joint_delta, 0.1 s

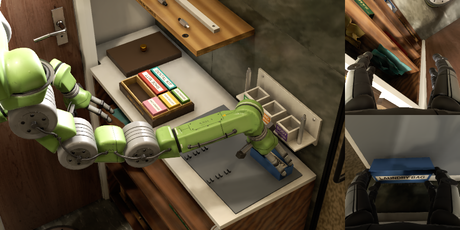R joints 14 31 31 40 163 90 43, 738 -318 855, 46 5 -89, -11 99 0, 126, tips 18 -75 146, 18 74 147, -18 62 150, -18 -63 150. L joints 1 -45 30 122 148 102 106, 349 204 771, 37 1 -93, -70 66 -27, 126, tips 18 74 147, 18 -74 147, -18 -74 147, -18 74 147. Torso joints 659. Base. Camera -105 -1255 2152, 35 65 -68, 88 -48 -1

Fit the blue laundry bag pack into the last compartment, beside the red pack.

R500501501500499502499491t500508503i500489503m500499499r500501500 L499500500499499501500500 B500500500
